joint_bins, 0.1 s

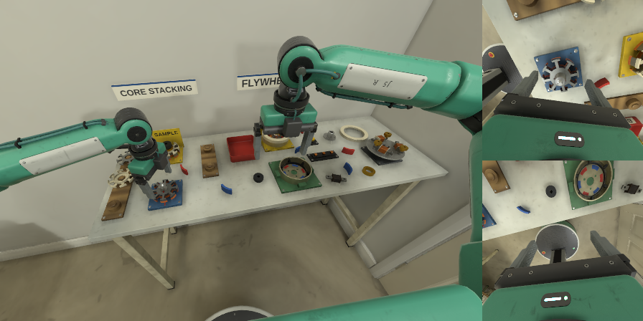R joints 106 43 -87 118 -73 97 -104, 476 -159 1014, 0 0 -100, 0 -100 0, 110. L joints 86 45 -87 110 87 -91 135, 548 194 866, 0 0 -100, 95 -33 0, 97. Torso joints 528. Base. Camera 137 -11 1323, 72 -10 -69, -13 -99 0

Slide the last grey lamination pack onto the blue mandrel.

128 128 128 128 127 128 128 255 129 130 128 117 129 128 107 225 129 128 128 128
